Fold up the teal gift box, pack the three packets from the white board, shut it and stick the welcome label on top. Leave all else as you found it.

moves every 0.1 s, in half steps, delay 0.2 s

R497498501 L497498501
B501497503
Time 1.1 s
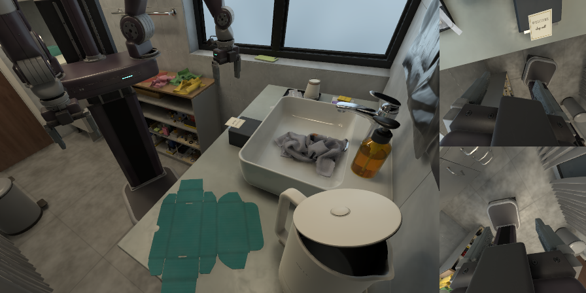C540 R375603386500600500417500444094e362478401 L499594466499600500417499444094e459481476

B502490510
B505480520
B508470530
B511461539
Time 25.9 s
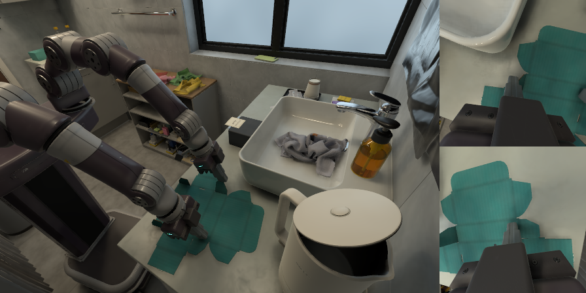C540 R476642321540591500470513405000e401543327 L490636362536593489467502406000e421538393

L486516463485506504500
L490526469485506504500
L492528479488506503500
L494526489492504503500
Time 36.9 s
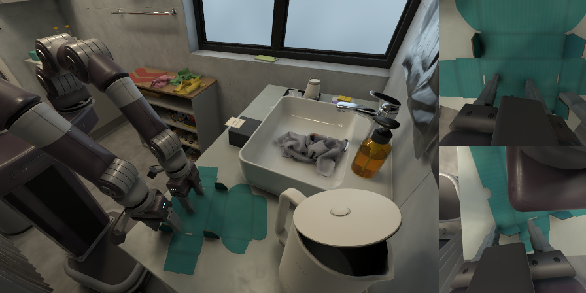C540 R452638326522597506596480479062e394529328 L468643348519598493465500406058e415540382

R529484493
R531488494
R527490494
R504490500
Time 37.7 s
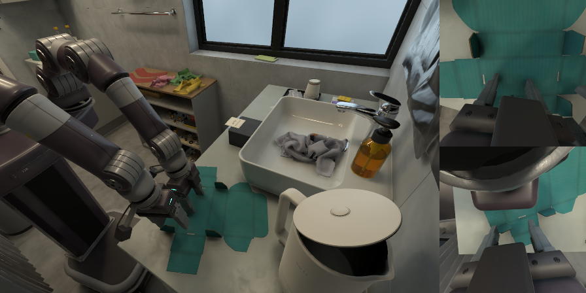C540 R457632325522597506596480479068e394528327 L468643348519598493466500406058e415540382

R488506503
hold
hold
hold
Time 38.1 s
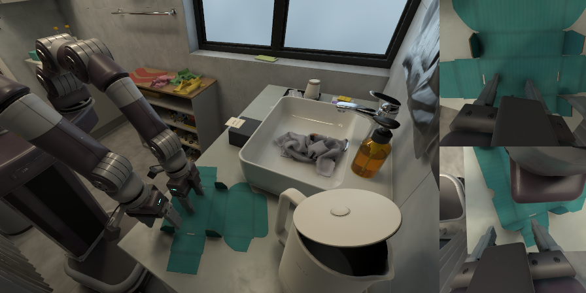C540 R451634326523597506595479479077e392526328 L468643348519598493466500406058e415540382

R488500503500510500500 L489516500499510502500
R474500504500518500500 L485516495499520502500
R467500505500522500500 L479516493502526501500
R469498506500524500500 L476516490502526501500
R469498506500524500500 L474516491501524503500
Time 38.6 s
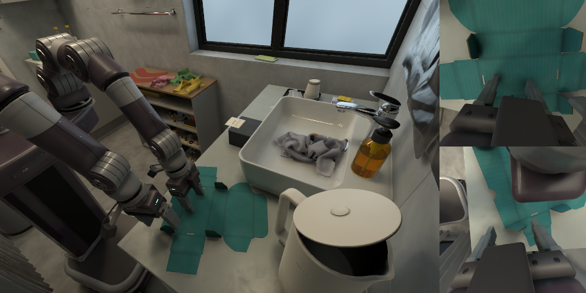C540 R448634327523597504594479473077e391524328 L467643348519598492460500408058e415539382

R471500507500520500500 L473514492501522503500
R481500505499514502500 L480498496501516503500
R491500500501504503500 L487482499501504503500
R501500498508494501500 L505478493500476500500
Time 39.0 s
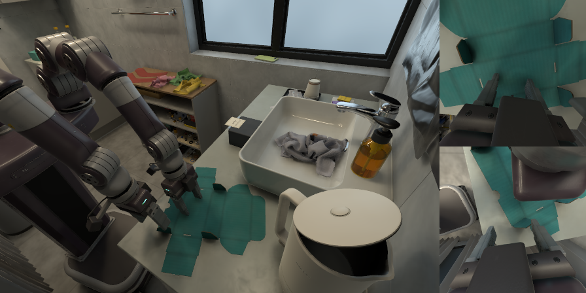C540 R442634328524597500588479457077e388521331 L464643345517598489444500417057e414538382

R506502501518488499500 L515488487501456498520
R508504501524486500500 L509506489503466499500
R510504502524486500500 L502518495
R505504502516490498500 L500520500
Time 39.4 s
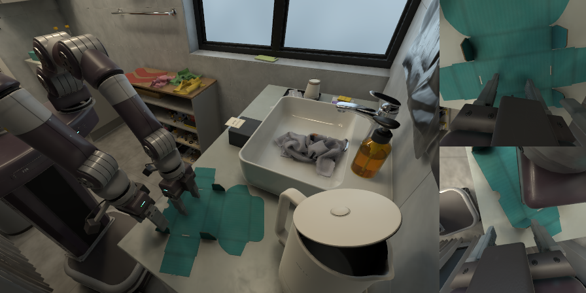C540 R442635328523597506589482458077e388522328 L465641344518598492457500410069e413537381

L499516502
L501512503
hold
hold
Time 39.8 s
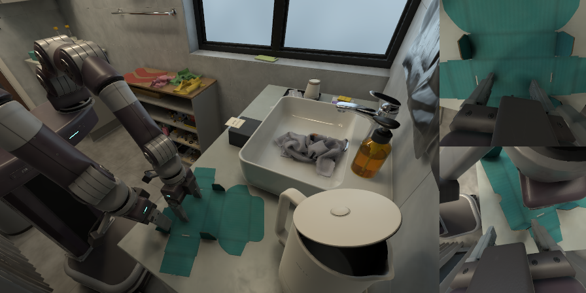C540 R443635328523595519591485462077e388524324 L465643343518598493462501407077e414541379

R515506496 L501508503
R528510491 L501506503501498498500
R520522494
R500528500
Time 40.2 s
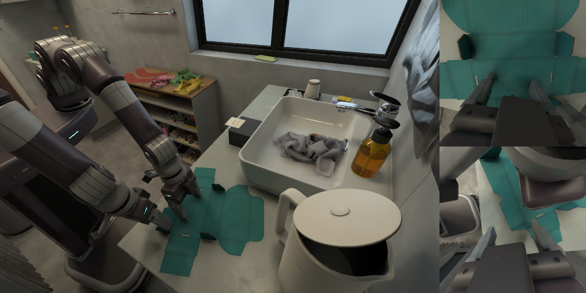C540 R444635328523595519592485462077e389525324 L465643343518598493462500407077e414541379

R482520505
R473508506 L499506502501502498500
R473500508500508500500 L496506500501508498500
R476500509500516500500 L492506499501516498500
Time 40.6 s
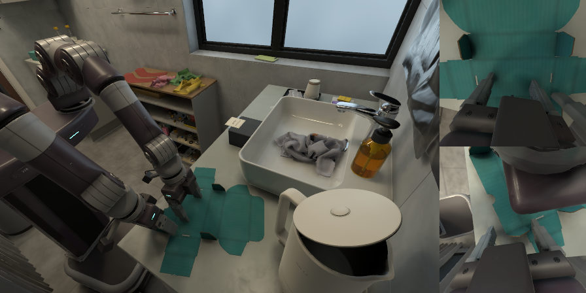C540 R446640327522596519592486462077e391529323 L465643343518598493463500407078e414540380

R479500513500520500500 L490506498503520499500
R479500513499520502500 L488506497503520499500
R479500513499520502500 L488506497503520499500
R482498512500518500500 L490504498503520499500
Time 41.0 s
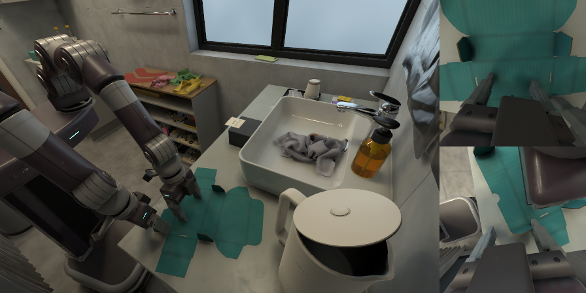C540 R442640329525595517588485454078e389527325 L464643342518598491455500411077e414540380

R488500508502510501500 L492494499
R495498502 L495484502500502500500
R509496495501488503500 L505480504500488500500
R517492490499478502500 L509488508500474500500
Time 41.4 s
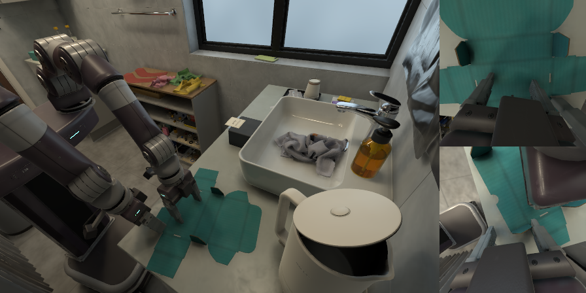C540 R438640331526596514582485444077e387525327 L463643342517598490444501417078e413539379

R523490488499472502500 L511500509500470500500
R521490487500472500500 L511506509501476498500
R512494492500482500500 L506512507501486498500
L500516504
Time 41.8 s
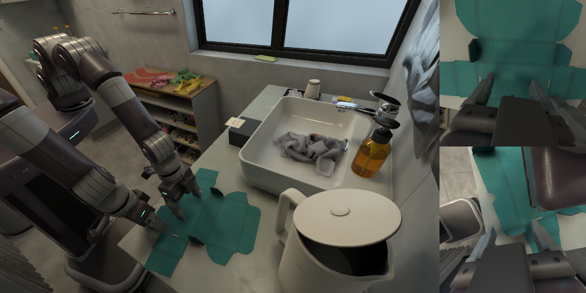C540 R442639329522596518590487457077e389527324 L465641343518598493459501409078e413539380

L499516502
L499514502
L499514502
hold
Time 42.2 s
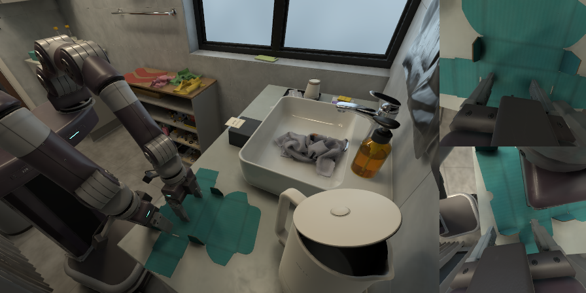C540 R443638328521596519592487462077e390527324 L465643343519598493463501407077e414541380

hold
hold
hold
hold
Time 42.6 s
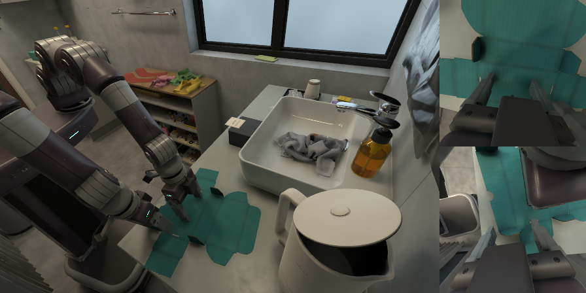C540 R443638328521596519592487462077e390527324 L465643343519598493463500407077e414541380

R502498501
hold
R502500501
hold
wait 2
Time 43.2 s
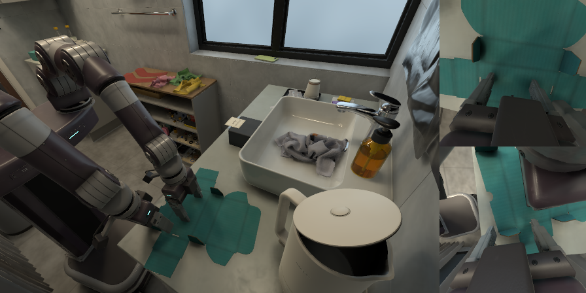C540 R444638328521596519592487462077e390527324 L465643343519598493463500407077e414541380

R499506502501494498500 L499514502
R499512502501490498500 L499516502
R499518502500492500500
R503518499500496500500
R510512498
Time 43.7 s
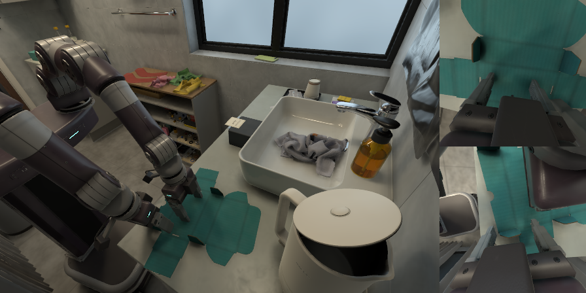C540 R444640328521596520593486466077e391529324 L465643343519598493463500407077e414541380

R516500494
R516494494499500497497
R513484495
R513478495
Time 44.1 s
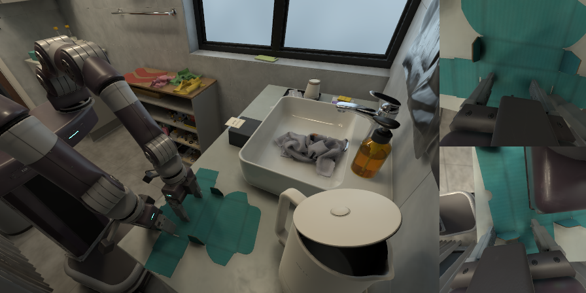C540 R445642328520596521594487467078e392531323 L465643343519598493463501407077e414541379

R516476494499502497494
R518478495
R515482496500500500496
R520484494
